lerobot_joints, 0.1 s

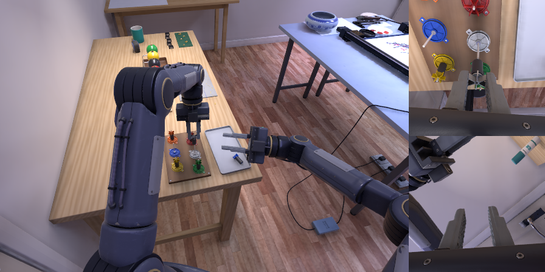R joints 10 84 52 65 23 60 21, 501 183 196, -34 94 4, -63 -19 -75, 29. L joints 3 48 -18 63 -2 80 16, 540 320 123, -23 -13 -96, 50 -87 0, 21. Torso joints 509. Camera 46 36 723, 62 30 -73, 44 -90 0
{"right_j1.pos": 9.5, "right_j2.pos": 84.1, "right_j3.pos": 51.6, "right_j4.pos": 65.2, "right_j5.pos": 22.8, "right_j6.pos": 59.5, "right_j7.pos": 21.0, "right_grip.pos": 26, "left_j1.pos": 2.6, "left_j2.pos": 47.8, "left_j3.pos": -18.2, "left_j4.pos": 63.2, "left_j5.pos": -1.9, "left_j6.pos": 80.0, "left_j7.pos": 16.4, "left_grip.pos": 19, "t1.pos": 509.1}

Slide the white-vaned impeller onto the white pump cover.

{"right_j1.pos": 9.5, "right_j2.pos": 84.1, "right_j3.pos": 51.6, "right_j4.pos": 65.2, "right_j5.pos": 22.8, "right_j6.pos": 59.5, "right_j7.pos": 21.0, "right_grip.pos": 26, "left_j1.pos": 2.7, "left_j2.pos": 48.1, "left_j3.pos": -18.1, "left_j4.pos": 63.3, "left_j5.pos": -1.8, "left_j6.pos": 79.6, "left_j7.pos": 16.5, "left_grip.pos": 0, "t1.pos": 509.1}
